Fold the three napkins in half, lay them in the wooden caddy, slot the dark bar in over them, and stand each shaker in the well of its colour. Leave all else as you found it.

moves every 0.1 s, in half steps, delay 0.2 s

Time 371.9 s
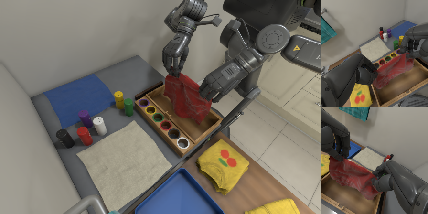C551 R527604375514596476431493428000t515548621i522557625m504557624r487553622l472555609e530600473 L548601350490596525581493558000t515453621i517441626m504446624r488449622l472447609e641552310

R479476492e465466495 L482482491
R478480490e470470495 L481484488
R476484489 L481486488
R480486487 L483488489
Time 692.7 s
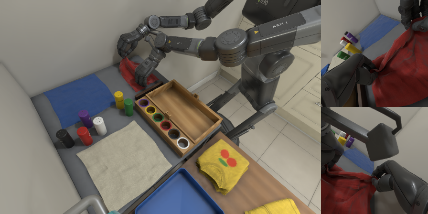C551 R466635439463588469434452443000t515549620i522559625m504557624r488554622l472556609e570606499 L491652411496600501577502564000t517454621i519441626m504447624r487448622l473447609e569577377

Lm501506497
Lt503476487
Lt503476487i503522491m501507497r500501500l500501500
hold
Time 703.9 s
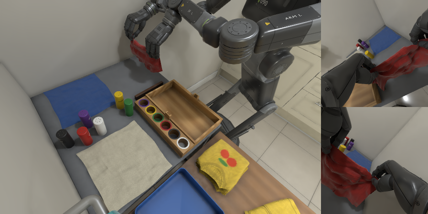C551 R477614448469591474430459441000t515549620i522559625m504557624r488554622l472556609e573603511 L503614417498600502577500563000t517453622i517440627m504448624r487451622l473449609e563563362

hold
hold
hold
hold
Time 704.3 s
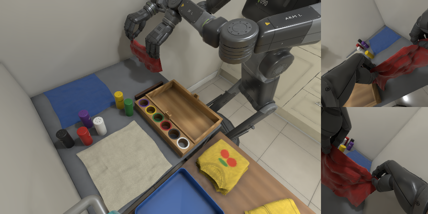C551 R477614448469591474430459441000t515549620i522559625m504557624r488554622l472556609e573603511 L503614417498600502577500563000t517453622i517440627m504448624r487451622l473449609e563563362

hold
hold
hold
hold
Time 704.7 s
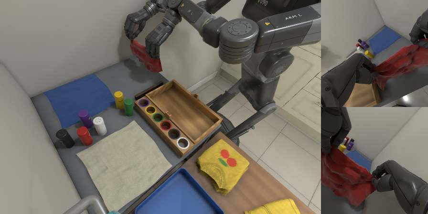C551 R477614448469591474430459441000t515549620i522559625m504557624r488554622l472556609e573603511 L503614417498600502577500563000t517453622i517440627m504448624r487451622l473449609e563563362

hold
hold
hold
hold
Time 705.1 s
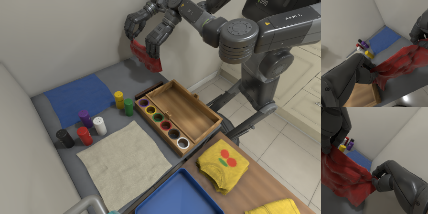C551 R477614448469591474430459441000t515549620i522559625m504557624r488554622l472556609e573603511 L503614417498600502577500563000t517453622i517440627m504448624r487451622l473449609e563563362

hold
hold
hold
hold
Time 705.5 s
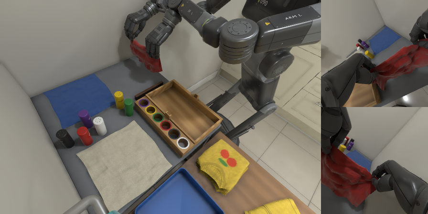C551 R477614448469591474430459441000t515549620i522559625m504557624r488554622l472556609e573603511 L503614417498600502577500563000t517453622i517440627m504448624r487451622l473449609e563563362

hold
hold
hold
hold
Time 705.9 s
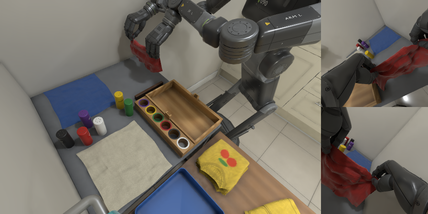C551 R477614448469591474430459441000t515549620i522559625m504557624r488554622l472556609e573603511 L503614417498600502577500563000t517453622i517440627m504448624r487451622l473449609e563563362

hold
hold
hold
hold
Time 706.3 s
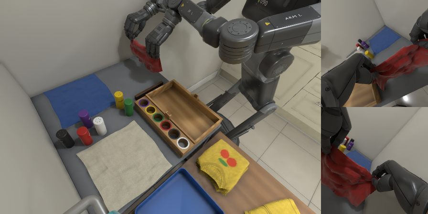C551 R477614448469591474430459441000t515549620i522559625m504557624r488554622l472556609e573603511 L503614417498600502577500563000t517453622i517440627m504448624r487451622l473449609e563563362

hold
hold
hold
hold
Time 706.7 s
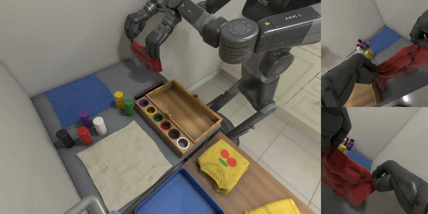C551 R477614448469591474430459441000t515549620i522559625m504557624r488554622l472556609e573603511 L503614417498600502577500563000t517453622i517440627m504448624r487451622l473449609e563563362

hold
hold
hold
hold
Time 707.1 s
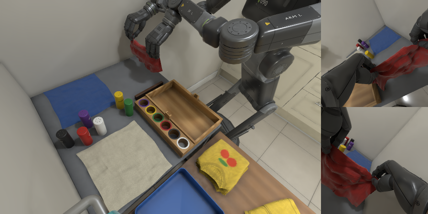C551 R477614448469591474430459441000t515549620i522559625m504557624r488554622l472556609e573603511 L503614417498600502577500563000t517453622i517440627m504448624r487451622l473449609e563563362

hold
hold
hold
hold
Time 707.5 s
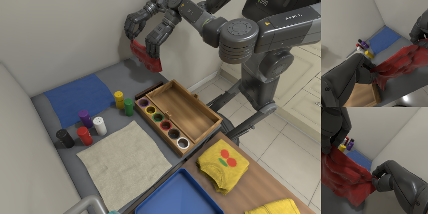C551 R477614448469591474430459441000t515549620i522559625m504557624r488554622l472556609e573603511 L503614417498600502577500563000t517453622i517440627m504448624r487451622l473449609e563563362

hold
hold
R506498502 L504500500502500501500
R510498506 L510504504
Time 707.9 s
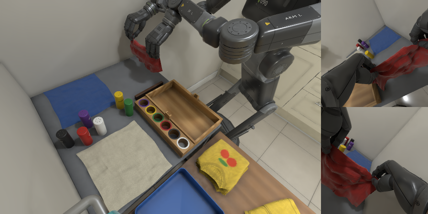C551 R477614448469591474430459441000t515549620i522559625m504557624r488554622l472556609e573603511 L503614417498600502577500563000t517453622i517440627m504448624r487451622l473449609e563563362

R513498509 L513506506
R513498509 L515506507502500501500
R513498509 L513506509
R515498507 L513508506502502501500
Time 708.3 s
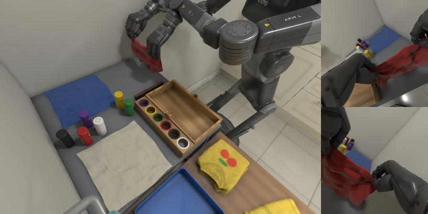C551 R478614449469591474430459441000t515549620i522559625m504557624r488554622l472556609e574603512 L504615418497600503577500564000t517453622i517440627m504448624r487451622l473449609e563564362

R516500508 L513510506
R516502508 L515512507
R513502509 L513512509502500501500
R512504508e515504502 L512512508
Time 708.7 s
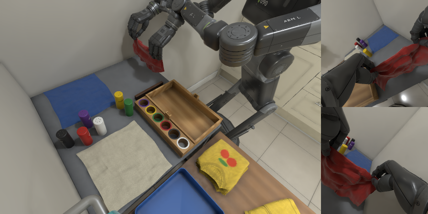C551 R481615451469591474430459441000t515549620i522559625m504557624r488554622l472556609e577603514 L506617419497600504578500563000t517453622i517440627m504448624r487451622l473449609e564566362

R512504508 L511512505502502501500
R511504505 L510512504502502501500
R510506504 L509516501
R508508503 L508516503502500501500
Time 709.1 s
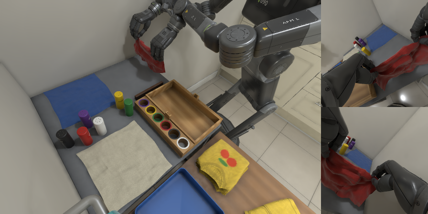C551 R483616453469591474431459441000t515549620i522559625m504557624r488554622l472556609e579603515 L508620421496600505578500562000t517453622i517440627m504448624r487451622l473449609e564568363

R504508500 L504516500
R501510498 L501516498
R497514493 L499518494
R493518488 L495520492
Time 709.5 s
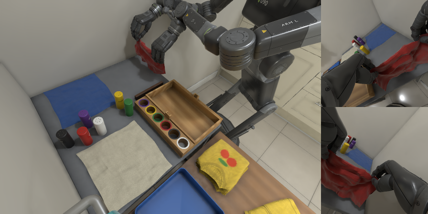C551 R484618454469591474431459441000t515549620i522559625m504557624r488554622l472556609e581603516 L509624422496600505578500562000t517453622i517440627m504448624r487451622l473449609e565570363

R488520485 L490520486
R485524483 L486520484
R483522482 L485516483e498498499
R481522481 L485514483
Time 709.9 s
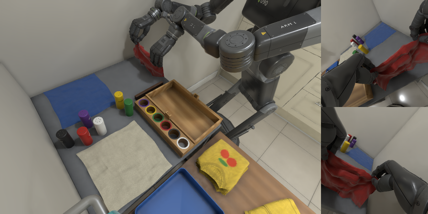C551 R481622452469591474431459441000t515549620i522559625m504557624r488554622l472556609e580604513 L507628420496600506578500562000t517453622i517440627m504448624r487451622l473449609e566571363

R480518480 L481510481
R480516480 L480510480
R479514477 L478508479
R481512478 L480506480
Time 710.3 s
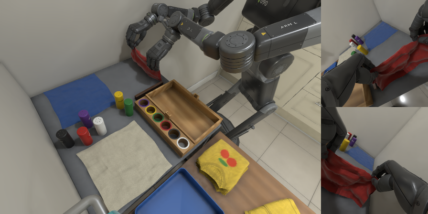C551 R477627448469591474430459441000t515549620i522559625m504557624r488554622l472556609e577605509 L503632417496600505578500562000t517453622i517440627m504448624r487451622l473449609e566571362

R484512485 L485506483
R492516490 L492508490
R501520498 L500514496
R508522503 L508518503
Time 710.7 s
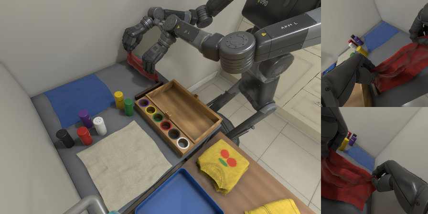C551 R473630445469591474430460441000t515549620i522559625m504557624r488554622l472556609e574606505 L499634413496600506578500562000t517453622i517440627m504448624r487451622l473449609e566572362

R510524506 L510520506
R512524508 L512522508
R512524508 L512522508
R515526507 L513522509
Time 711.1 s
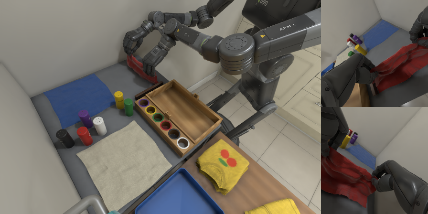C551 R474635445469591474430459441000t515549620i522559625m504557624r488554622l472556609e575606505 L500638414496600506578500562000t517453622i517440627m504448624r487451622l473449609e567573363

R512524508 L513520509e511520512
R512522508 L513518506e514524511
R512518508 L513516506e510518511
R513518506 L512516508
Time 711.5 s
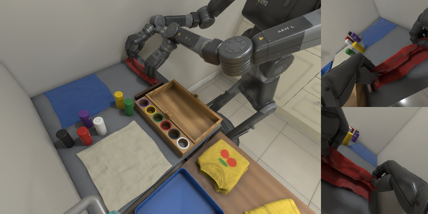C551 R476641447469591474430459441000t515549620i522559625m504557624r488554622l472556609e577607506 L502642416496600506578500562000t517453622i517440627m504448624r487451622l473449609e569577365

R513516506 L512514508
R513516506 L512512508
R510514506 L511512505
R510512506 L510510506
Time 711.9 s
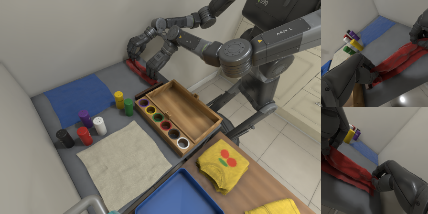C551 R478645449469591474431459441000t515549620i522559625m504557624r488554622l472556609e579607507 L504646417496600506578500562000t517453622i517440627m504448624r487451622l473449609e570580366

R510510506 L510510506
R511510505 L510508506
R510510504 L510508504
R510508504 L510506504
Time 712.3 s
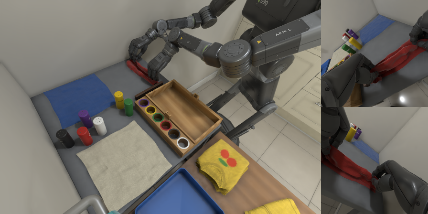C551 R480648450469591474430459441000t515549620i522559625m504557624r488554622l472556609e581607508 L506648419496600506578500562000t517453622i517440627m504448624r487451622l473449609e571581368

R507506504 L508504503
R507504504 L508504503
hold
Lt502478488i502522491
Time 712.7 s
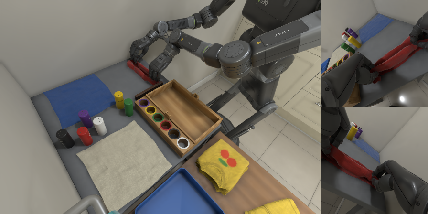C551 R481650451469591474430459441000t515549620i522559625m504557624r488554622l472556609e582607509 L507650420496600506578500562000t517453622i517440627m504448624r487451622l473449609e572582368

Lt501486493i503517494m500504498
Lt500492497i504514496m500502500
hold
Lm500501499r500501500
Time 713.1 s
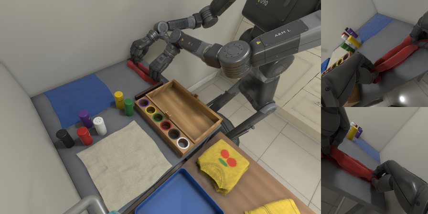C551 R481650451469591474430459441000t515549620i522559625m504557624r488554622l472556609e582607510 L507650420496600506578500562000t518453622i519441627m504448624r487451622l473449609e572582369

Lt498490496m500502499
hold
hold
Ll500501500
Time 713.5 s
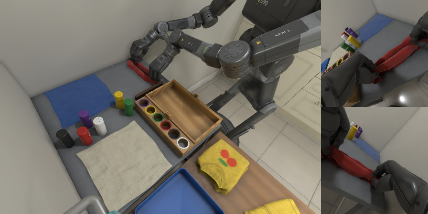C551 R481650451469591474430459441000t515549620i522559625m504557624r488554622l472556609e582607510 L507650420496600506578500562000t519454623i521442627m504449624r487452622l473449609e572582369

hold
hold
hold
Rt503516492i498485494m500494498 Lt498491496l499499500
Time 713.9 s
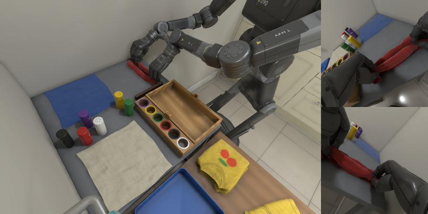C551 R481650451469591474430459441000t515549620i522559625m504557624r488554622l472556609e582607510 L507650420496600506578500562000t519454623i521442627m504450624r487452622l473450609e572582369

Rt503512495i499487496m500495499 Lt497497498i499509496m500498500r500497500l499496500
Rt502509497i499489497m501496499 Lt497505501i500504498m500495501r500493500l500494500
Rt502507498i499490497r500499500l500499500 Lt496508502i500501499m500494502r500493500l501494500
Rt502504499i499491497 Lt498508502m500495501r500494500l500494500
